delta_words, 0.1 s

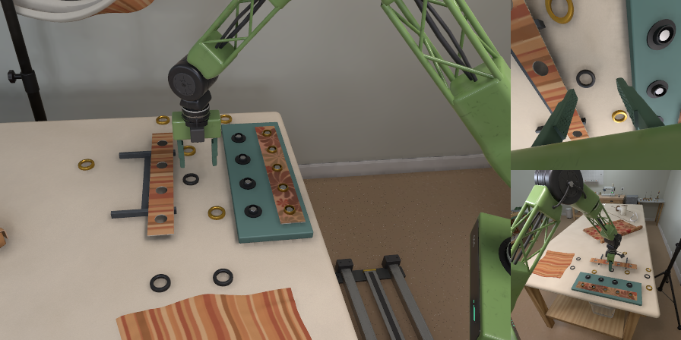R -114 726 933, 1 100 0, 99 -1 14, 68. Base. Camera 784, 2 62 78, 100 -4 0

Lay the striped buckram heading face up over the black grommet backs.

R left 51 near 8 tipaway 0 B500500500
